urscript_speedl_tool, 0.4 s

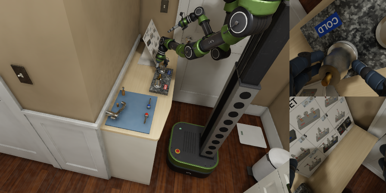R 299 672 1466, -34 77 55, 85 0 52, 126, tips 0 -75 146, 12 74 147, -12 74 147. L 190 909 1250, 23 95 20, -72 30 -62, 44, tips 0 31 145, 12 -30 146, -12 -30 147. Base. Camera 988, 3 71 70, 100 -5 0

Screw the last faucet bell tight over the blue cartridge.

speedl(in_tool([0.000, 0.000, 0.000, 0.00, 0.00, 0.00]), a=5) # right
rq_move(0) # right
set_thumb([0.000, 0.000, 0.000]) # right
set_index([0.000, 0.000, 0.000]) # right
set_middle([0.000, 0.000, 0.000]) # right
speedl(in_tool([0.004, -0.002, 0.001, 0.01, -0.62, -1.98]), a=5) # left
rq_move(165) # left
set_thumb([0.000, 0.000, 0.000]) # left
set_index([0.000, 0.000, 0.000]) # left
set_middle([0.000, 0.000, 0.000]) # left
set_base([0.000, 0.000, 0.000])
